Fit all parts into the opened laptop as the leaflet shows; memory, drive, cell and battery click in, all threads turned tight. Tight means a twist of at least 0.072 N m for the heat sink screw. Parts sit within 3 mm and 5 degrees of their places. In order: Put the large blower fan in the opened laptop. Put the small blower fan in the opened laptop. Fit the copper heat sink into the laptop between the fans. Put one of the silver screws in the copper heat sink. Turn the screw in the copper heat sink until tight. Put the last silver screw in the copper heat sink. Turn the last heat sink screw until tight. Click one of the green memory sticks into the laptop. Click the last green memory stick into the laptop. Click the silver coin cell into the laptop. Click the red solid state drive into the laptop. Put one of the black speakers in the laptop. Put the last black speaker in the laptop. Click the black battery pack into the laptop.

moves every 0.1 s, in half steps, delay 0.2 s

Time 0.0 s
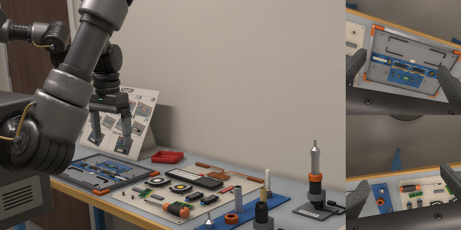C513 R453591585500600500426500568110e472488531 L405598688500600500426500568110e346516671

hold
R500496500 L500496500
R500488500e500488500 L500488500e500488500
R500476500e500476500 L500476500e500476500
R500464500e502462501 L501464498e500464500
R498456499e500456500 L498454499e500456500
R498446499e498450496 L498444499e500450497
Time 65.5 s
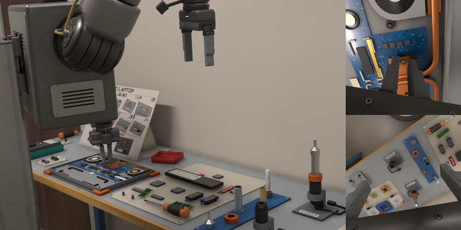C513 R512542580500600500461500592110e507440522 L423656743500600500590500544014e390536729

hold
hold
L500498500500504500493
L500498500500512500500
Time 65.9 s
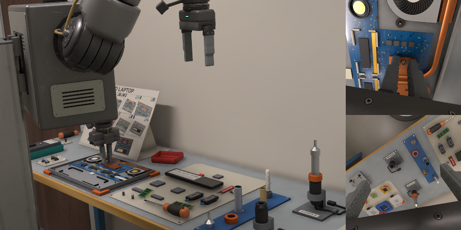C513 R512542580500600500461500592110e507440522 L423656743500600500583500556014e389536728

L500500500500548500500e506494502
L500500500500586500500
L501500498500610500500
L501500498500616500500
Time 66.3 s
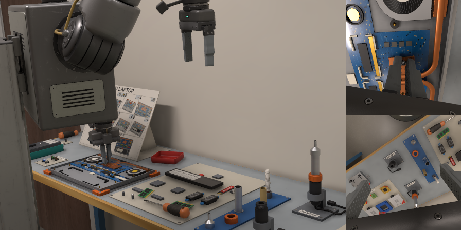C513 R512542580500600500461500592110e507440522 L423656743500600500593500537008e390536729

L501500498500618500497
L501500498500616500500
L501500498500616500500e509492502
L501500498500608500506
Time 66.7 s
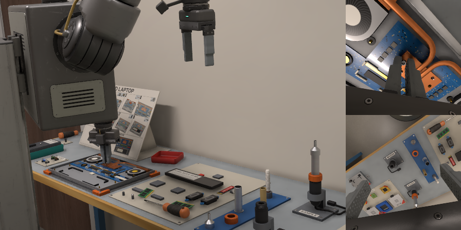C513 R512542580500600500461500592110e507440522 L423656743500600500592500460008e391535729

L501500498500576500500
L501500498500528500500
L500500500500464500500
L498500499500414500500
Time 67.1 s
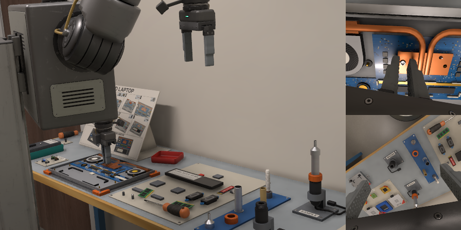C513 R512542580500600500461500592110e507440522 L423656743500600500551500414014e392535729

L497500500500386500500
L500498500500380500500
L500498500500380500500
L500500500500380500500
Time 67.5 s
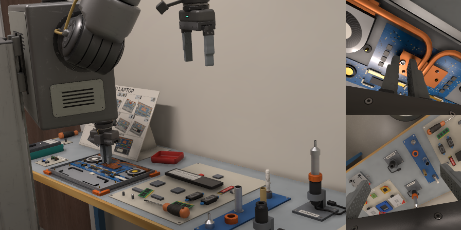C513 R512542580500600500461500592110e507440522 L423656743500600500590500456014e391535729

L500500500500380500500e500500500
L499500502500388500494
L500500500500430500500
L498500499500480500500
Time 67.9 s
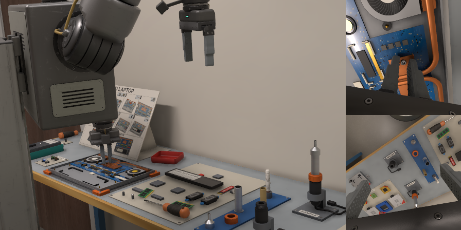C513 R512542580500600500461500592110e507440522 L423656743500600500594500535014e390536729

L500498500500542500500
L500498500500586500500
L500498500500610500497
L500498500500616500500
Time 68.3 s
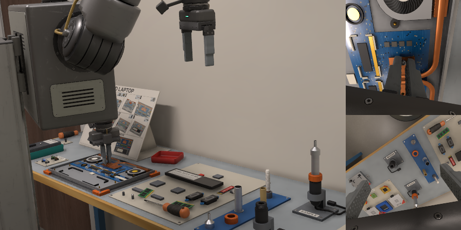C513 R512542580500600500461500592110e507440522 L423656743500600500593500537008e390536729

L500498500500618500500
L500498500501618498500e508492503
L500498500501616498500
L500498500500610500506
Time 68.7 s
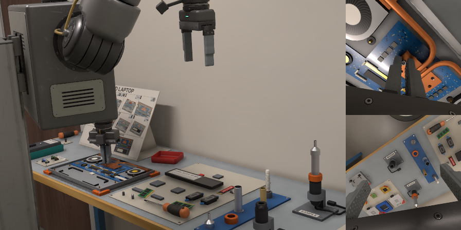C513 R512542580500600500461500592110e507440522 L423656743500600500592500461007e391536729

L501498498500574500500
L501498498500528500500
L500500500500464500500
L500500500500414500500
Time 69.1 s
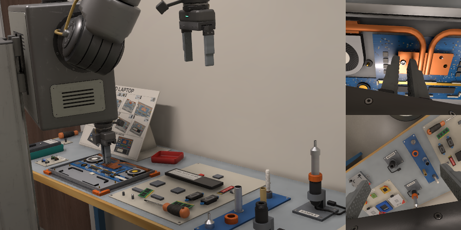C513 R512542580500600500461500592110e507440522 L423656743500600500552500414013e392535729

L498500499500388500500
L498500499500382500500
L498500499500380500500
L500500500500382500500
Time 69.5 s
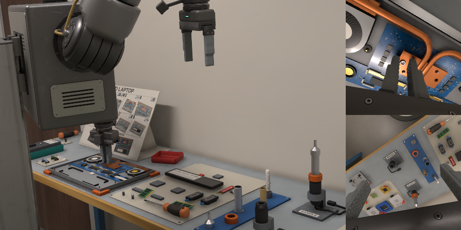C513 R512542580500600500461500592110e507440522 L423656743500600500590500456013e391535729

L500500500500382500500e500500500
L500500500500388500500
L503498500500428500500
L500500500500470500500
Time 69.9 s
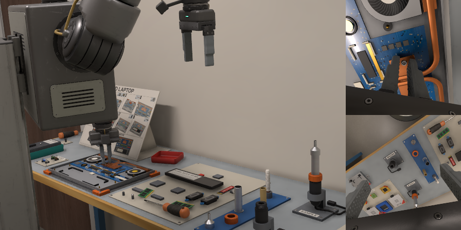C513 R512542580500600500461500592110e507440522 L423656743500600500593500536013e390536729

L500500500
hold
hold
L500498500500500500486
hold
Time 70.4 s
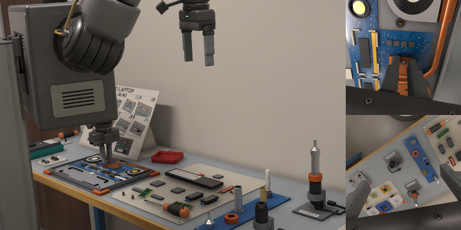C513 R512542580500600500461500592110e507440522 L423656743500600500583499556013e390536729

hold
hold
L500500500500510500500
L500500500500526500500
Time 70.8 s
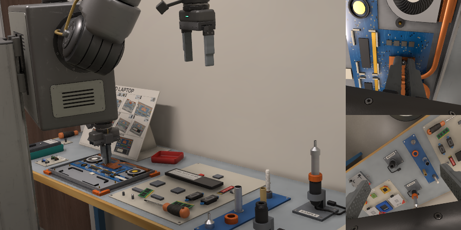C513 R512542580500600500461500592110e507440522 L423656743500600500583500556007e390536729

L500500500500544500500
L500500500500562500500
L500500500500574500500
L500500500500580500500
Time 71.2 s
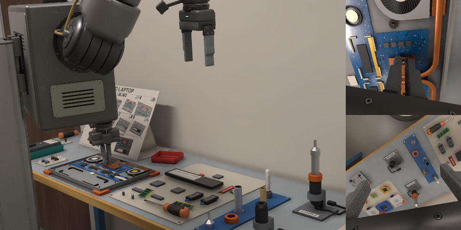C513 R512542580500600500461500592110e507440522 L423656743500600500593500537007e390536729

L500500500500578500500
L500498500500576500500
L500498500500574500500e506494502
L500498500500574500500
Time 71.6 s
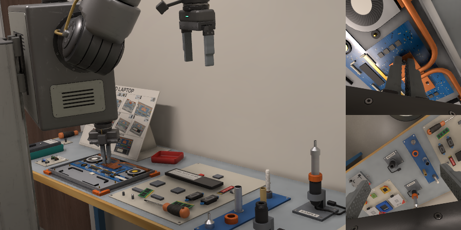C513 R512542580500600500461500592110e507440522 L423656743500600500599500485007e390536729

L500500500500488500500
hold
hold
hold
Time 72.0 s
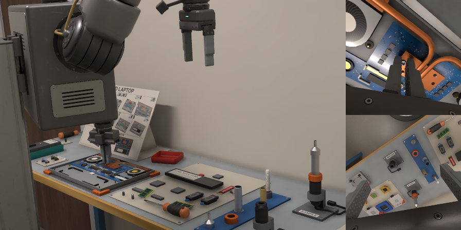C513 R512542580500600500461500592110e507440522 L423656743500600500594500467007e391535729

hold
L500500500500522500500
L500500500500542500500
L500500500500556500500
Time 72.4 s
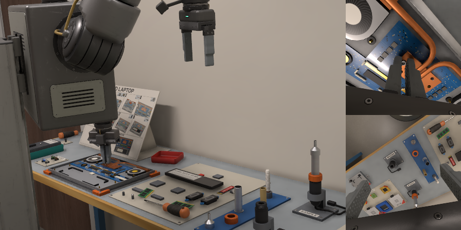C513 R512542580500600500461500592110e507440522 L423656743500600500596500470007e391535729

L500500500500556500500
L500500500500558500500
L501500498500554500500
L500500497500538500500
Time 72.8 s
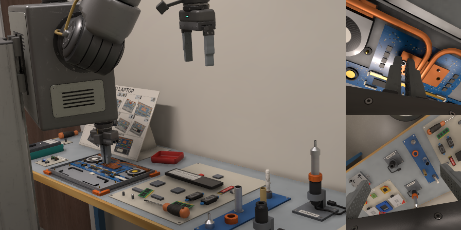C513 R512542580500600500461500592110e507440522 L423656743500600499579500438007e391535729

L500500497500518500510
L498500499500506500507
hold
L500498500
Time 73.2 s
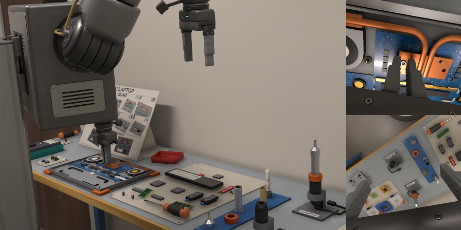C513 R512542580500600500461500592110e507440522 L423657743500600500563500422017e391535729

L500496500
L500486500
L500476497500498500500
L505470486500494500500
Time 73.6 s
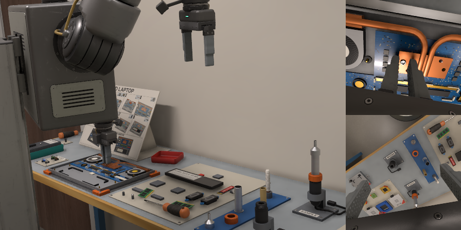C513 R512542580500600500461500592110e507440522 L423656743500600500563500422015e391535729

L512472471500486500500
L520482448500476500500
L526494431500466500505
L531500420500460500500
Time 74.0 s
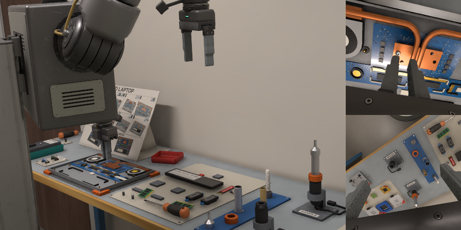C513 R512542580500600500461500592110e507440522 L424651739500600500568500426015e388533729

L530500419500460500500
L529500416500460500500
L531500415500458500500
L532500416500458500500
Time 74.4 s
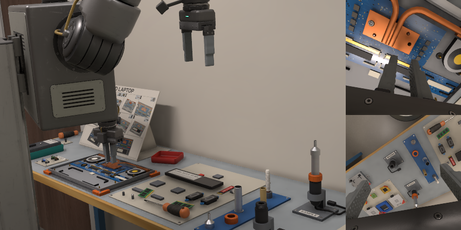C513 R512542580500600500461500592110e507440522 L430650724500600500584500446020e389534729

L530500419498460499500e543514503
L531500418498458499500e550520501
L531498418500458500500e554526499
L531500415500458500500e561530497
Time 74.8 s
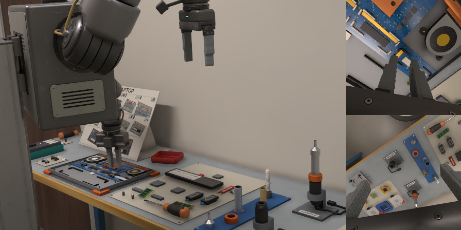C513 R512542580500600500461500592110e507440522 L436650707501600500596499472020e396537729

L531500415500460500500
L530500419499460502500
L531500418499458502500
L531500418500458500500
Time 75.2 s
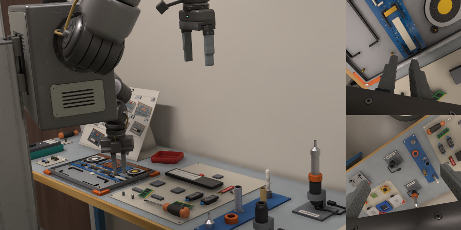C513 R512542580500600500461500592110e507440522 L442650691500600500600500500020e408542729

L532500416500458500500
L529500416500460500500
L530500419500460500500e595534462
L527502422500460500500e593532458
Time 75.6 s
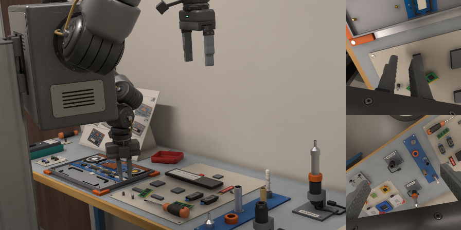C513 R512542580500600500461500592110e507440522 L449650674500600500596500528020e424550725

L524506433500462500500e581528457
L518516451500472500500
L512524469
L504518485499494502500
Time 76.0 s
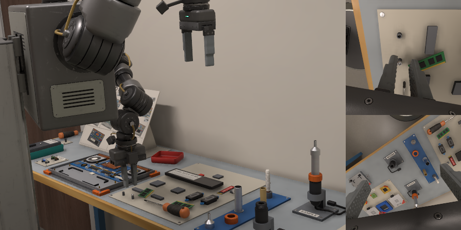C513 R512542580500600500461500592110e507440522 L454651660500600500585499552020e442557717

hold
hold
L500500500
hold
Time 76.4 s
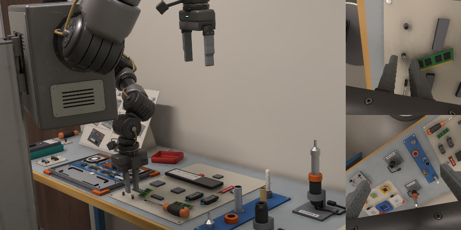C513 R512542580500600500461500592110e507440522 L455654657500600500583500556020e446560713

L500508500
L499522502501502498500
L500526503
hold
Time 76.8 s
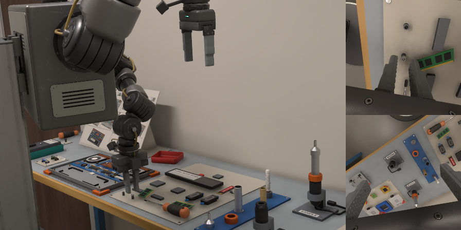C513 R512542580500600500461500592110e507440522 L455655657500600500583500556020e446561713

hold
hold
L500500497500500500487
hold
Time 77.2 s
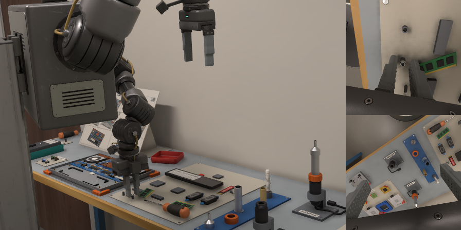C513 R512542580500600500461500592110e507440522 L455658657500600500583500555020e444563713

L500500500
hold
hold
hold
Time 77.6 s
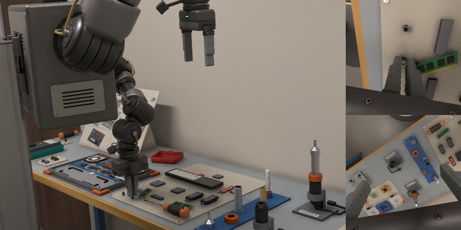C513 R512542580500600500461500592110e507440522 L455658657500600500583500555008e444563713

L500490500500500500497
L500474500
L499458502500500500504
L499458502
L500474500500500500500
L500488500
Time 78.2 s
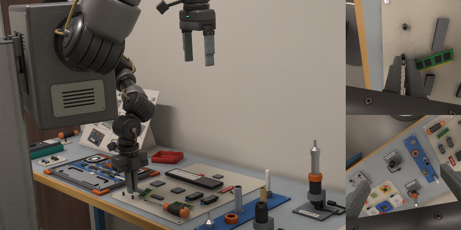C513 R512542580500600500461500592110e507440522 L455654657500600500583500555008e445560714

hold
hold
hold
hold
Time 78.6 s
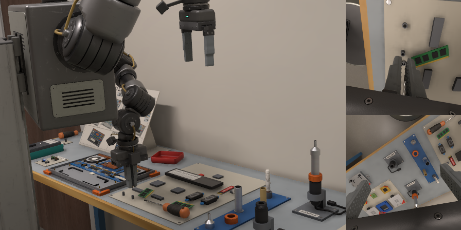C513 R512542580500600500461500592110e507440522 L455650657501600500583500555008e446558714

hold
hold
L493500522
L486500547
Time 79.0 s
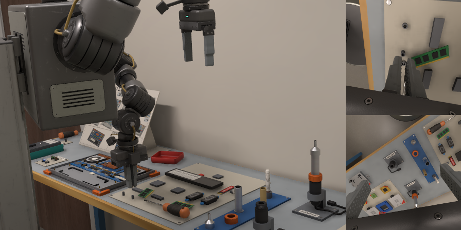C513 R512542580500600500461500592110e507440522 L455650657500600500583500555008e446558714

L477500576
L472500595
L468498607e389448548
L469498608
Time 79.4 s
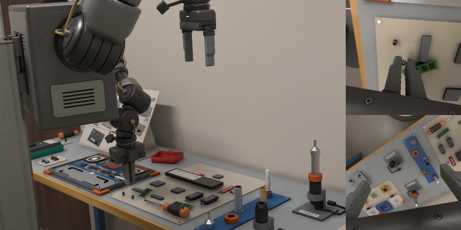C513 R512542580500600500461500592110e507440522 L452651668500600500583500555008e437555720

L469498608
L468500607
L468498607
L468498607
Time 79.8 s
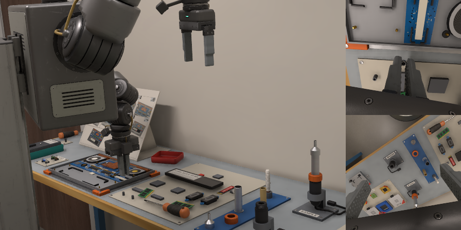C513 R512542580500600500461500592110e507440522 L446650690500600500583500555008e415545728

L468500610
L469500608
L470500604
L472504595502498501500
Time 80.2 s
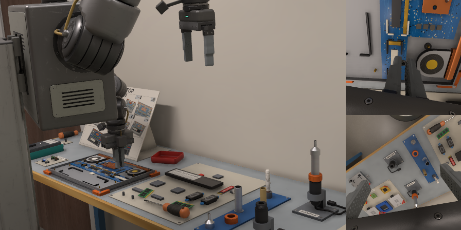C513 R512542580500600500461500592110e507440522 L439650711501600500583500555008e399539729

L479514572
L487522543
L494518521
hold
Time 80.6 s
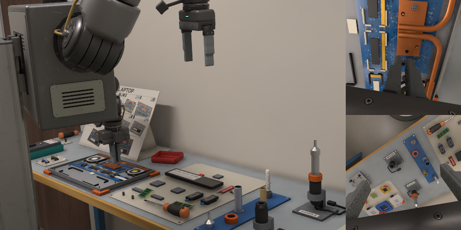C513 R512542580500600500461500592110e507440522 L434652728500600500583500556008e393536729

hold
hold
hold
L500502500
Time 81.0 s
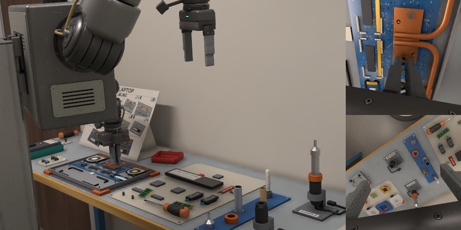C513 R512542580500600500461500592110e507440522 L434654730500600500583500556008e393537729

L500504500500502500500
L501508498
L501508498e509498502
L501506498
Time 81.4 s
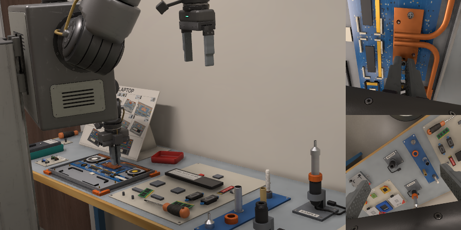C513 R512542580500600500461500592110e507440522 L434654730500600500583500555008e394537729

L501504498
L500506497
hold
L500504500
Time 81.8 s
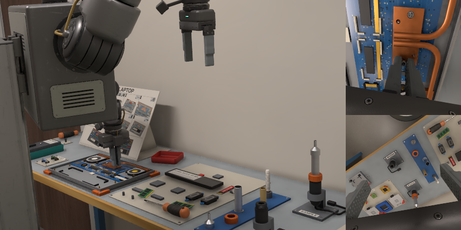C513 R512542580500600500461500592110e507440522 L434656730500600500583500555008e395537729

hold
L500502500
hold
hold
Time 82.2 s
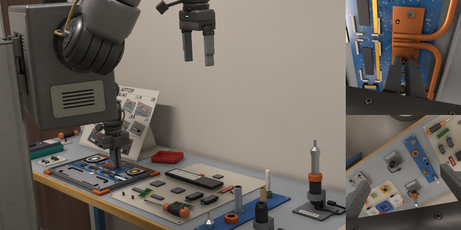C513 R512542580500600500461500592110e507440522 L434656730500600500583500555008e396538729

hold
hold
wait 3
L500500500500508500500
L500500500500546500500
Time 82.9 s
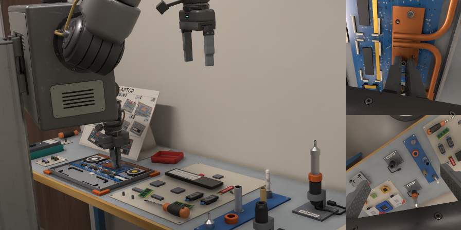C513 R512542580500600500461500592110e507440522 L434656730500600500583500555008e396538729

L500500500500588500500
L500500500500612500500
L500500500500618500500
L500500500500618500500
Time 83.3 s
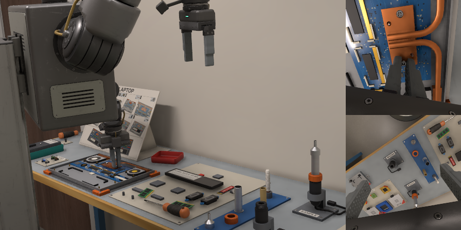C513 R512542580500600500461500592110e507440522 L434656730500600500596500529008e396538729

L500500500500618500500e506492502
L502500501500618500500
L502500501500610500510
L502500501500574500506
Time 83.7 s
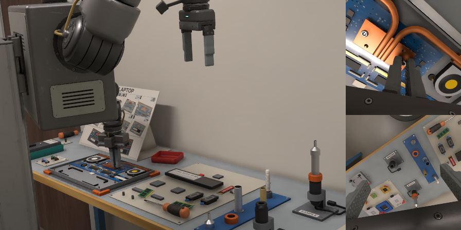C513 R512542580500600500461500592110e507440522 L434656730500600500587500451008e397537730

L502500501500534500500
L498500499500508500500
L500500500500494500500
L500498500500454500500
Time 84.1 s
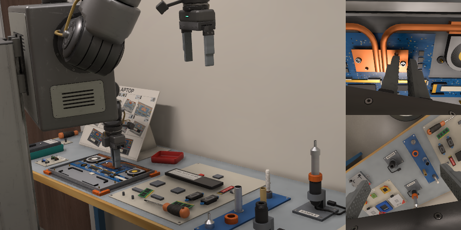C513 R512542580500600500461500592110e507440522 L434657730500600500550500413014e398537730

L500498500500412500500e500500500
L498500499500386500500
L501500498500382500500
L500500500500382500500
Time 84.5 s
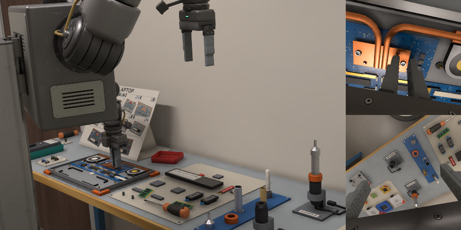C513 R512542580500600500461500592110e507440522 L434656730500600500572500431014e397537730

L500500500500380500500
L498500499500380500500
L500500500500388500493e500500500
L500500500500428500500
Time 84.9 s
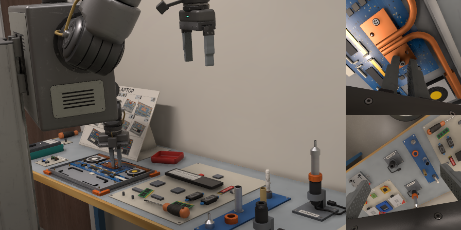C513 R512542580500600500461500592110e507440522 L434657730500600500600500505014e396538729

L503498500500480500500
L500500500500542500500
L500500500500588500500
L500498500500610500497
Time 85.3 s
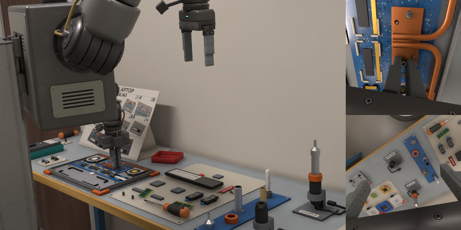C513 R512542580500600500461500592110e507440522 L434657730500600500585500553008e396538729

L500498500500616500500
L500498500500616500500
L500498500501616498500e506492502
L500498500501616498500
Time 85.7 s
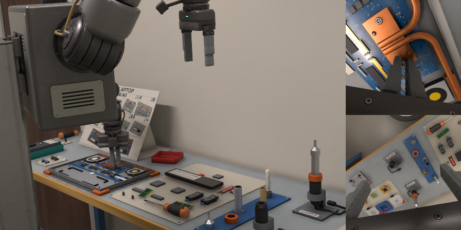C513 R512542580500600500461500592110e507440522 L434657730500600500599500488008e396537729

L500498500500610500506
L500498500500576500500
L501498498500526500500
L501498498500462500500
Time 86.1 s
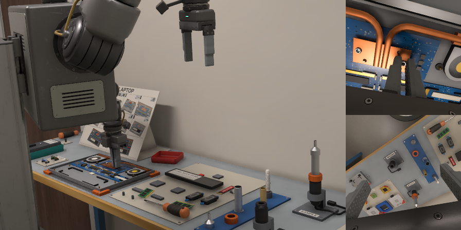C513 R512542580500600500461500592110e507440522 L434657730500600500562500421008e397536730

L500500500500414500500
L497500500500388500500
L500500500500382500500e496502499
L500500500500380500500
